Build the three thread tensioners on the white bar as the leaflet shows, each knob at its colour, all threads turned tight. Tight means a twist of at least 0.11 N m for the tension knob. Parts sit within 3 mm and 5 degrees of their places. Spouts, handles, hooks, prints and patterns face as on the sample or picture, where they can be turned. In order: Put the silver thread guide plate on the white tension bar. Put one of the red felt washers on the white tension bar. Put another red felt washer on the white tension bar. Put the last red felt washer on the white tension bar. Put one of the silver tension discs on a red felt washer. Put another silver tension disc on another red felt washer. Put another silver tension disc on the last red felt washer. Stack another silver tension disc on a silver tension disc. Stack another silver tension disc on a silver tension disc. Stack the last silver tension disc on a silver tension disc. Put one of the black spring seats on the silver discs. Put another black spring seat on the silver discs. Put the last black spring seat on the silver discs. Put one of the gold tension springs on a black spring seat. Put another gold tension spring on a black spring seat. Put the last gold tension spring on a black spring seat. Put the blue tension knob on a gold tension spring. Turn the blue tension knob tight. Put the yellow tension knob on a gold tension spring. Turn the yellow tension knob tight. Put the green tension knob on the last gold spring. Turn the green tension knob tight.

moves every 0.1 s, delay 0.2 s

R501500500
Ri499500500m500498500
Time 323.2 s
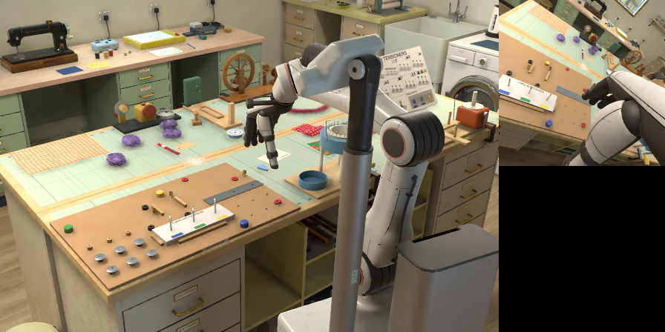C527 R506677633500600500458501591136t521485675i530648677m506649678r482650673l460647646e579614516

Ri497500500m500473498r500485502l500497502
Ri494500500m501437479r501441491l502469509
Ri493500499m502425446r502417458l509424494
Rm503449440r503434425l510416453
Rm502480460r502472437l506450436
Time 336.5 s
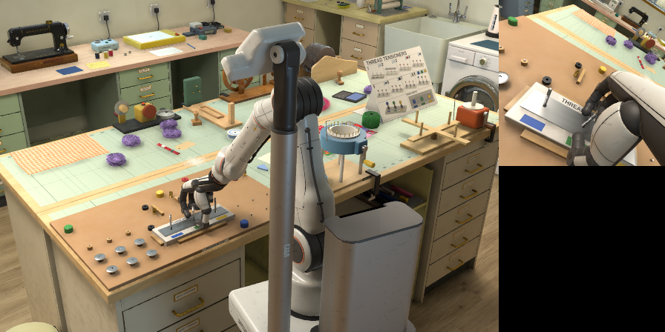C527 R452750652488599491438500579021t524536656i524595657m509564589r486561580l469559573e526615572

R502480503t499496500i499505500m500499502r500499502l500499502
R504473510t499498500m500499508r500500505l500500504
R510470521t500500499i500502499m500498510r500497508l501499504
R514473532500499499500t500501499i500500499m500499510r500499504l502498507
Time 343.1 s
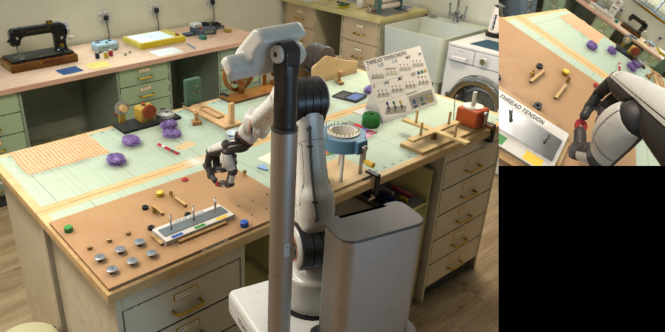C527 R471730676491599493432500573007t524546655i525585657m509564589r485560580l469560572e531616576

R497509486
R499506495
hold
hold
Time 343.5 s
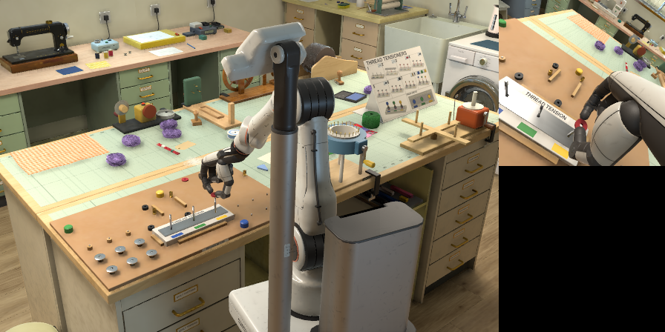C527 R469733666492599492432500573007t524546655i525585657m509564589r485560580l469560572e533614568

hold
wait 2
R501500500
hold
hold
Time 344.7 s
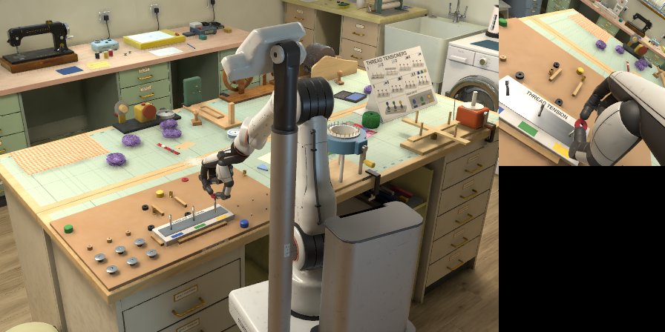C527 R469734666492599491432501573007t524546655i525585657m509564589r485560580l469560572e533614569

R501510499
R501515499
R501521499
R501523500
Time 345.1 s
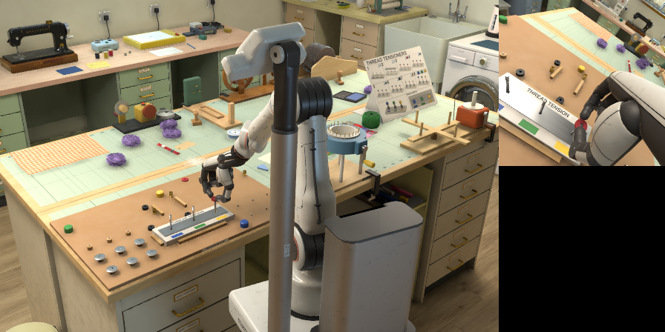C527 R469737666492599491432501573007t524546655i525585657m509564589r485560580l469560572e532614571

R501521500
R501514499
R501507499
hold
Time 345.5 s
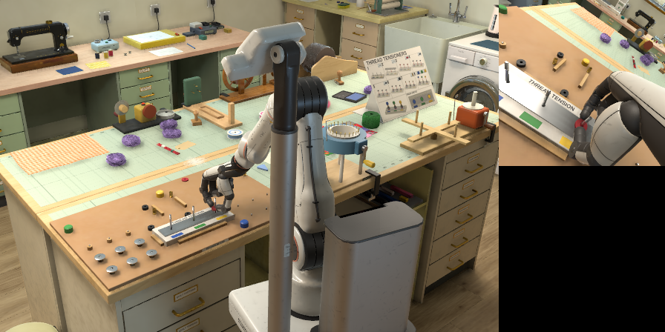C527 R469747666492599491432501573007t524546655i525585657m509564589r485560580l469560572e530616577

hold
Rt501509496i501492496r500501499
R500498499t500503499i500497499
R501494499t500499500i500501500r500499500
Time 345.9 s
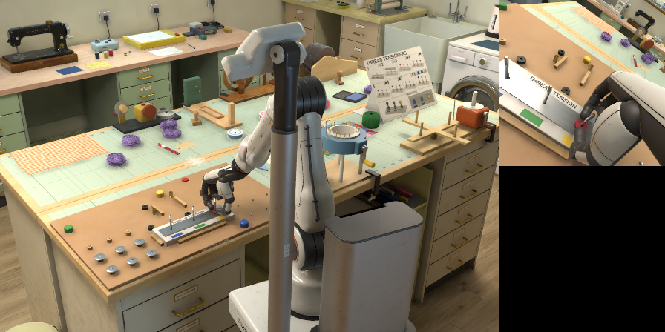C527 R470749666492599491432501573007t524546655i525585657m509564589r485560580l469560572e529616578

R501489500t500498500r500499500
R504480501501502500500t500497500i500502500
R509473503501504499500t500495500i499506500m500499505r500499502l500499502
R518474507503508498500t500497500m500499508r500498509l501497507
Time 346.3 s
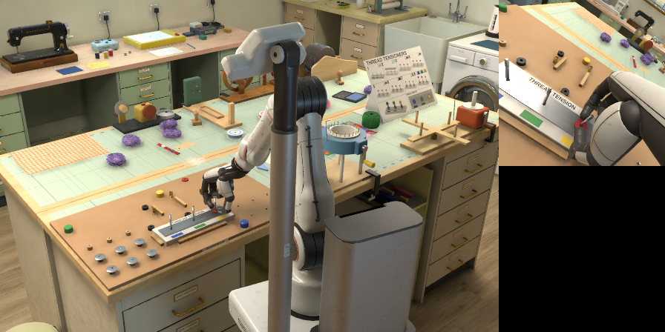C527 R470747665492599491432501573008t524546655i525585657m509564589r486560580l469560572e530616576

R527482511504511497500t500499500m500499508l501498505
R535492514505515496500m500500508r500499505l502497505
R538498516505517495500m500499507r500500503l501498504
R532501514504514495500m500500503r500500503l501498504
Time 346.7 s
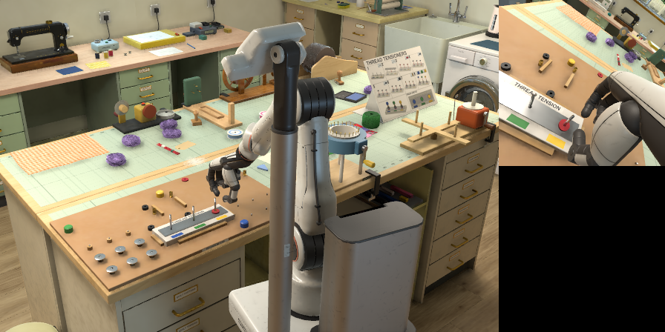C527 R477737669493600496440499580015t524541655i524591657m509563597r486557587l469557578e534614567

R524502511503510495500m500500503r500500503
R520503509503508495500r500500503l500500502
R519503508503508496500
R519503507503508497500m499500501l500501501
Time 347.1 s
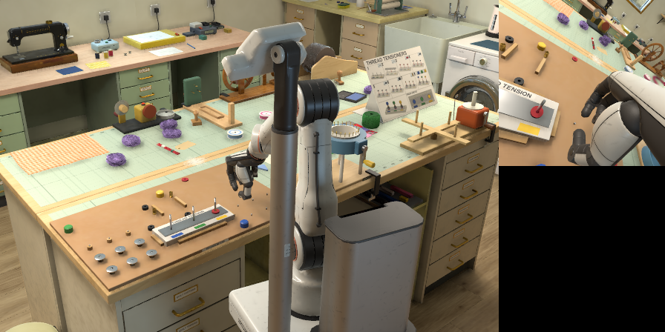C527 R489736675498600502457497590014t524542655i524592657m509562603r486557591l470554582e535613564

R518503507502507497500l500501501
R517503507502507496500
R517502508502507496500m500500501
R517502508502508496500
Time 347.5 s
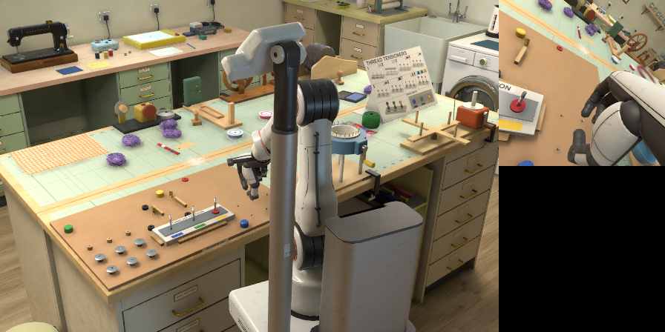C527 R498738679503600506469496595014t524542655i524592657m509562605r486557593l470555584e535613565

R519503509502508496500
R521504509502509496500
R523505510502510496500
R524506511502511495500
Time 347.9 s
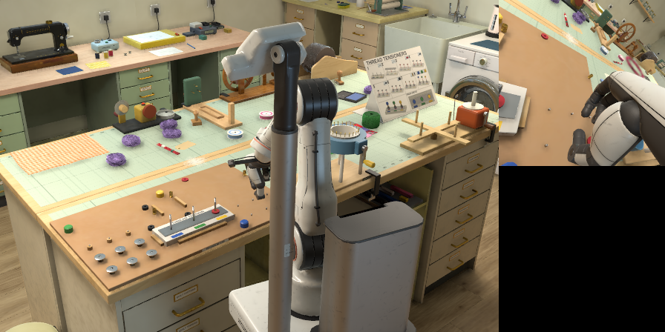C527 R504739682508599507478495597014t524542655i524592657m509562605r486557593l469555584e535614567

R525511512502512495500
R523515511502511495500
R516515508501507496500
R508511504501503497500
